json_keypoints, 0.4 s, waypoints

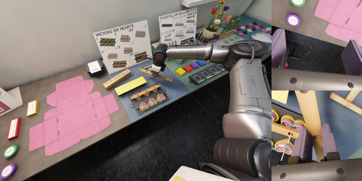R 498 -432 878, 1 0 -100, 46 -89 1, 19. L 620 407 1043, 0 0 -100, 0 -100 0, 94. Camera 215 -42 1400, 42 -32 -85, -61 -79 0
{"right": {"points": [496.5, -431.6, 998.4, 488.6, -414.5, 878.3, 506.6, -449.4, 878.5]}, "left": {"points": [619.8, 407.5, 1162.9, 619.9, 350.4, 1042.9, 619.7, 464.4, 1042.8]}}

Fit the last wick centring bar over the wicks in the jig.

{"right": {"points": [426.1, -356.2, 997.6, 413.9, -349.1, 877.6, 439.2, -364.6, 877.7]}, "left": {"points": [620.4, 407.2, 1162.6, 621.0, 350.1, 1042.6, 619.8, 464.1, 1042.5]}}
